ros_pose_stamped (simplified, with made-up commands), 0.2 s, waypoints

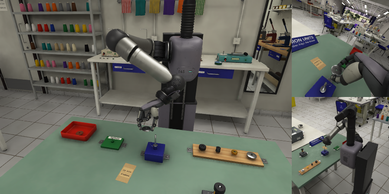R 475 -188 122, 47 -7 -88, -8 -100 3, 18, tips 12 18 104, 13 59 106, 6 38 54, -8 35 48. Base. Camera 1029 -160 501, -91 -5 -42, -5 100 0
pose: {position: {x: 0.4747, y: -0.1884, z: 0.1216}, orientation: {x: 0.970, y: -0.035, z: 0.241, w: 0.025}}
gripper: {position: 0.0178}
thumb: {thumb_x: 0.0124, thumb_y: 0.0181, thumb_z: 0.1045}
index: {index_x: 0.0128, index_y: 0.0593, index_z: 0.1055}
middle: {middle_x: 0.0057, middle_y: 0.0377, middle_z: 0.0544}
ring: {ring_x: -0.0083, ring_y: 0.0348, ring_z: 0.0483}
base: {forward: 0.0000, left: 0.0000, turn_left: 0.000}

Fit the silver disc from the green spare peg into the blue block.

pose: {position: {x: 0.4852, y: -0.1561, z: 0.1139}, orientation: {x: 0.970, y: 0.007, z: 0.241, w: 0.014}}
gripper: {position: 0.0025}
thumb: {thumb_x: 0.0127, thumb_y: 0.0258, thumb_z: 0.1034}
index: {index_x: 0.0137, index_y: 0.0515, index_z: 0.1042}
middle: {middle_x: 0.0057, middle_y: 0.0378, middle_z: 0.0545}
base: {forward: 0.0000, left: -0.0001, turn_left: 0.000}
